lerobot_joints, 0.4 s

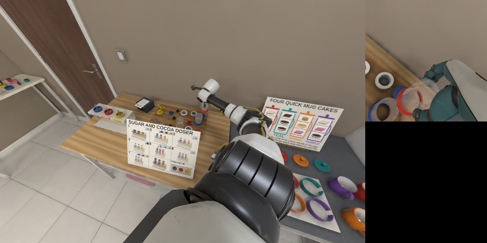R joints 1 64 76 34 -61 57, 387 -711 195, 0 0 -100, 50 -87 0, 51, tips 15 13 125, 24 79 126, 6 79 125, -10 43 56, -22 42 51. Torso joints 455. Base. Head -49 47. Camera 43 -67 757, 45 -51 -73, -75 -66 0
{"j1.pos": 0.7, "j2.pos": 64.0, "j3.pos": 76.1, "j4.pos": 33.9, "j5.pos": -61.2, "j6.pos": 57.0, "grip.pos": 53, "thumb_x.pos": 15.0, "thumb_y.pos": 13.2, "thumb_z.pos": 124.6, "index_x.pos": 23.9, "index_y.pos": 78.9, "index_z.pos": 125.5, "middle_x.pos": 6.1, "middle_y.pos": 79.1, "middle_z.pos": 125.4, "ring_x.pos": -9.7, "ring_y.pos": 42.5, "ring_z.pos": 55.9, "little_x.pos": -22.0, "little_y.pos": 41.8, "little_z.pos": 51.0, "t1.pos": 454.9, "forward.pos": 0.0, "left.pos": 0.0, "turn_left.pos": 0.0, "pan.pos": -48.9, "tilt.pos": 46.8}

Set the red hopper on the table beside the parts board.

{"j1.pos": -5.8, "j2.pos": 63.5, "j3.pos": 73.6, "j4.pos": 29.0, "j5.pos": -62.9, "j6.pos": 75.2, "grip.pos": 38, "thumb_x.pos": 15.4, "thumb_y.pos": 29.2, "thumb_z.pos": 122.6, "index_x.pos": 22.9, "index_y.pos": 70.0, "index_z.pos": 124.5, "middle_x.pos": 6.1, "middle_y.pos": 70.4, "middle_z.pos": 123.3, "ring_x.pos": -10.7, "ring_y.pos": 42.2, "ring_z.pos": 56.1, "little_x.pos": -21.4, "little_y.pos": 41.1, "little_z.pos": 51.3, "t1.pos": 455.0, "forward.pos": 0.0, "left.pos": 0.0, "turn_left.pos": 0.0, "pan.pos": -48.9, "tilt.pos": 46.8}
